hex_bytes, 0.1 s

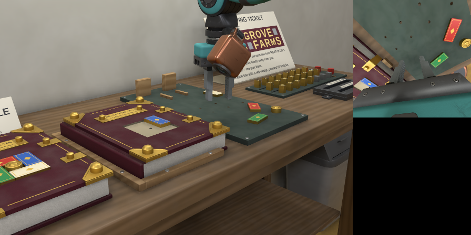R 97 254 902, 0 100 -1, 95 0 31, 39. Base. Camera 315, 0 32 95, 100 1 0

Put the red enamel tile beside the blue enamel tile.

8949178287FE8048D2A62800800800
